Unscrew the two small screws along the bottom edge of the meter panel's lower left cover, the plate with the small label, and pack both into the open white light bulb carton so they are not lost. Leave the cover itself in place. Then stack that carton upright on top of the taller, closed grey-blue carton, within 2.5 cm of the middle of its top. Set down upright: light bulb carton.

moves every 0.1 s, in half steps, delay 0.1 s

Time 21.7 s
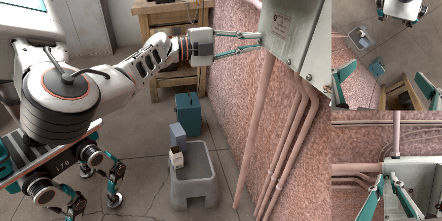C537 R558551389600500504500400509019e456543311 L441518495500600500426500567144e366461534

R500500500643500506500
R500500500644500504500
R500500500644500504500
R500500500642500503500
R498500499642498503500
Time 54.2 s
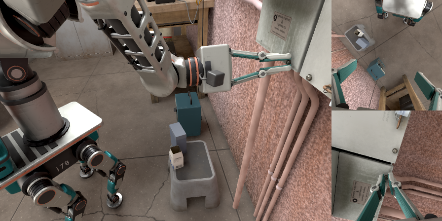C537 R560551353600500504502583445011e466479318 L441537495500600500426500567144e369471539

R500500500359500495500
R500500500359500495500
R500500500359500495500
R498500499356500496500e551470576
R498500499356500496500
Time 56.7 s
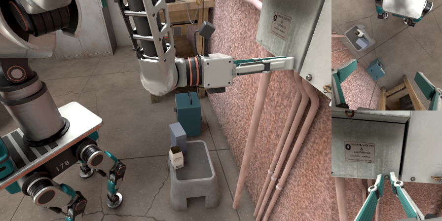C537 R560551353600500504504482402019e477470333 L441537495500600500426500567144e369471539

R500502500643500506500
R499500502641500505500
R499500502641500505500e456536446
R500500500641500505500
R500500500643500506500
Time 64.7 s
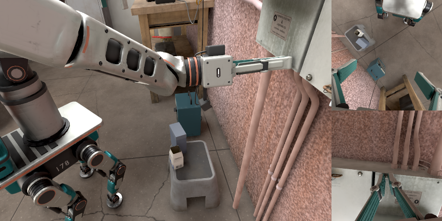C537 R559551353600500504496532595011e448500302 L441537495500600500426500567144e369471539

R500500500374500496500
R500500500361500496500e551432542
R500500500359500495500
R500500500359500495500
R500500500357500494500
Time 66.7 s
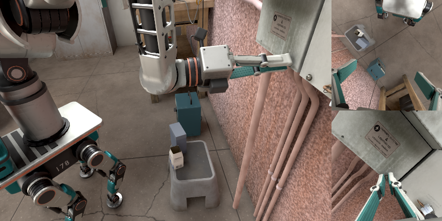C537 R559551353600500504501412452011e486468347 L441537495500600500426500567144e369471539

hold
R498500499504500500500
R500500500546500502500e487500476
R500500500590500503500
R500500500626500504500
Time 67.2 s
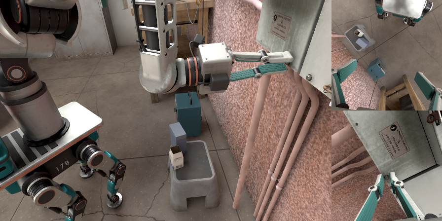C537 R559551353600500504501405468019e487467351 L441537495500600500426500567144e369471539

R498500499639500504500
R500502500643500506500e451518420
R500500500641500505500
R500500500643500506500
R500498500642500503500
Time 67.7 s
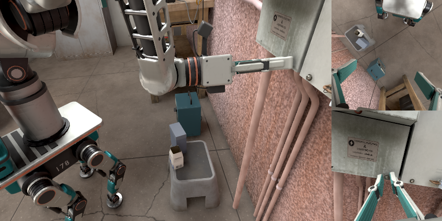C537 R559551353600500504504472404019e478470334 L441538495500600500426500567144e369471539

R500500500644500504500
R499502502643500506500e456534441
R500500500643500506500
R500500500641500505500
R500500500641500505500
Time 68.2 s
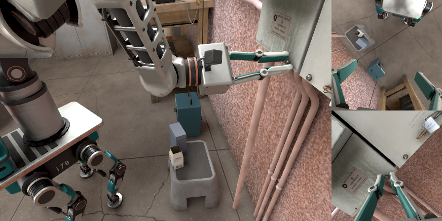C537 R559551353600500504503568427019e468477320 L441537495500600500426500567144e369471539

R500500500641500505500
R499500502643500506500
R500500500643500506500e456548458
R500500500643500506500
R500500500643500506500
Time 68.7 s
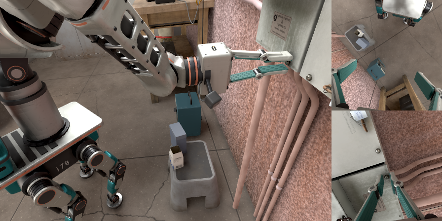C537 R559551353600500504499598520019e458487310 L441537495500600500426500567144e369471539

R500500500644500504500
R498500499635500505500
R500500500597500504500
hold
R500500500517500500500
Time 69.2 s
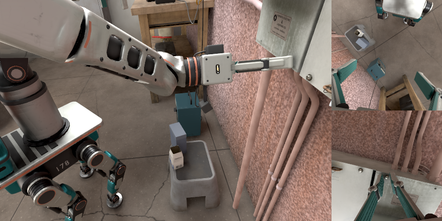C537 R559551353600500504496538592019e449499302 L441537495500600500426500567144e369471539

hold
hold
R500500500500500500481
hold
hold
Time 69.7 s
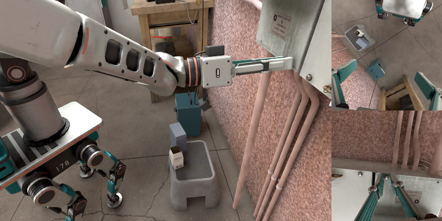C537 R559551353600500504496531595018e448500301 L441537495500600500426500567144e369471539

hold
R502500501492500499500
R500500500454500498500
R500500500410500497500
R500500500375500497500e546434536
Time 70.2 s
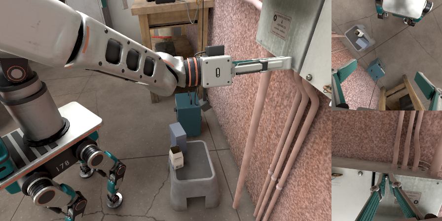C537 R559551353600500504496537593011e449500302 L441537495500600500426500567144e369471539

R500500500361500496500
R500500500359500495500
R500500500357500494500
R500500500357500494500
R500500500356500496500
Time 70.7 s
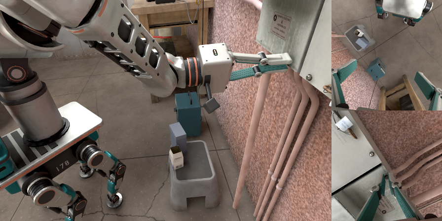C537 R559551353600500504499597524011e458487310 L441537495500600500426500567144e369471539

R500500500356500496500
R500500500358500497500
R500500500359500495500e549458558
R500500500359500495500
R500500500357500494500
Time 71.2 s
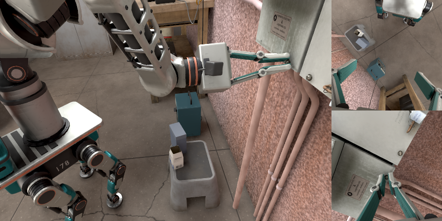C537 R559551353600500504503570429011e467477320 L441537495500600500426500567144e369471539

R500500500356500496500
R500500500356500496500
R500500500356500496500
R500500500357500494500e552478579
R500500500359500495500
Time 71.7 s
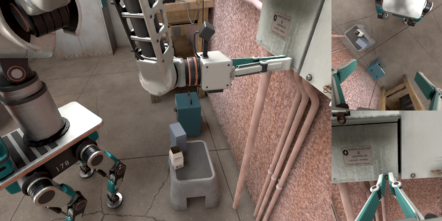C537 R559551353600500504504475403011e477470334 L441537495500600500426500567144e369471539

R500500500359500495500
R498500499365500497500
R496500499403500498500
hold
R496500499484500498500
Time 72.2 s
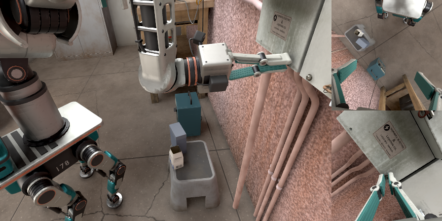C537 R559551353600500504502406466011e487467351 L441537495500600500426500567144e369471539

R498500499
hold
hold
R485502501
R467508503503500503500
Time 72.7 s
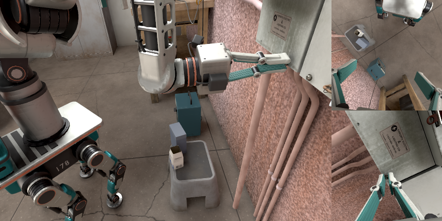C537 R558551353600500504501404473011e487467351 L441537495500600500426500567144e369471539

R449530511514500509500
R443558522529502519500e503520480
R449598539548504531500e513538475
R464628553562508540500
R470644564569512544500
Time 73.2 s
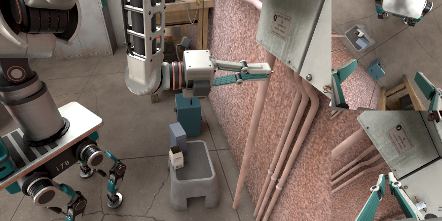C537 R549559356600508503509409461011e488470348 L441537495500600500426500567144e369471539

R470648570570516547500
R464644576569520549500
R458640580567524548500
R448634583566530548500
R439630584565534549500
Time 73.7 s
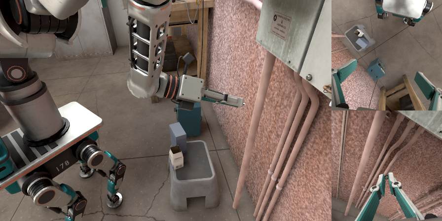C537 R542589370592538503525445421011e492486339 L441537495500600500426500567144e369471539

R430622587565540549500
R421618588562544551500
R416616589559550549500
R417618587556554550500
R422622584552558549500
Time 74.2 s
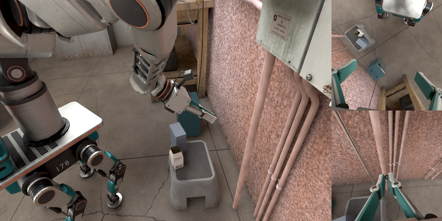C537 R528615388574567502508493401011e493510331 L441537495500600500426500567144e369471539

R429626583548560550500
R436630581544564548500
R441632580540566549500
R443634579533570548500
R443632579530572547500
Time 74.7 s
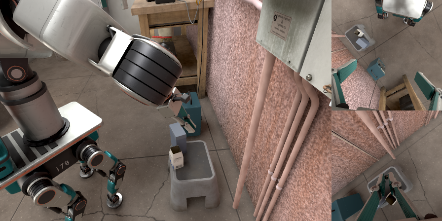C537 R513642405547588501461522410011e489544331 L441537495500600500426500567144e369471539

R443632579523574547500
R443630579519574546500
R447618574513568541500
R453604564508560537500
R462580550504546529500
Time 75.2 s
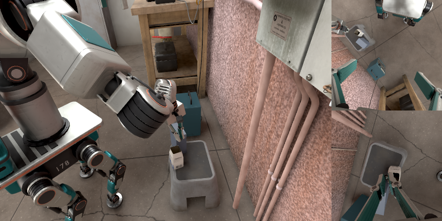C537 R502669422515599500416513447011e481573344 L441537495500600500426500567144e369471539

R474560537503536520500
R485536522502522511500
hold
R497504501
hold
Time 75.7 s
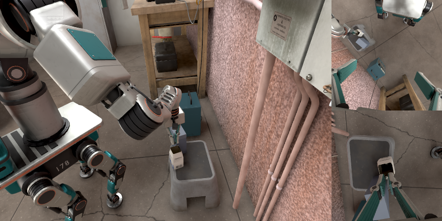C537 R496682429500600500405500470011e477583354 L441537495500600500426500567144e369471539

hold
hold
hold
R501500498
hold
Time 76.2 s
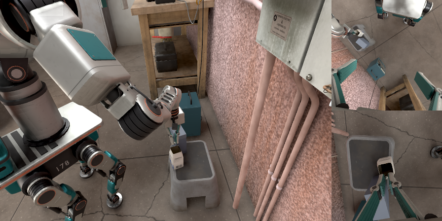C537 R496682429500600500405500470011e477583354 L441537495500600500426500567144e369471539

hold
R503514499
R503530497
R505554498
R504566500
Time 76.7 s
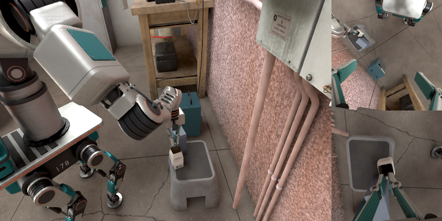C537 R496684429500600500405500470011e476584354 L441537495500600500426500567144e369471539

R503568499
R500560500
R500546500
R500532500
hold
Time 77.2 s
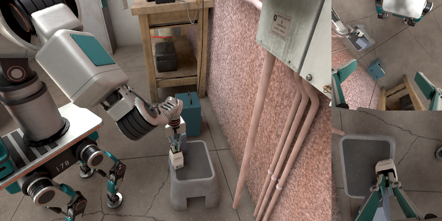C537 R497696428500600500405500470011e473589359 L441537495500600500426500567144e369471539

R500508500
hold
hold
hold
hold
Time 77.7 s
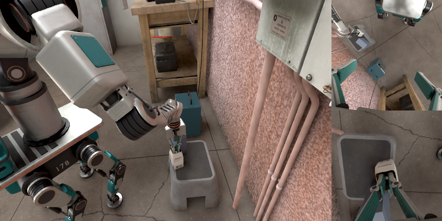C537 R497699428500600500405500470011e472590360 L441537495500600500426500567144e369471539

hold
hold
hold
hold
R500498500500500500510
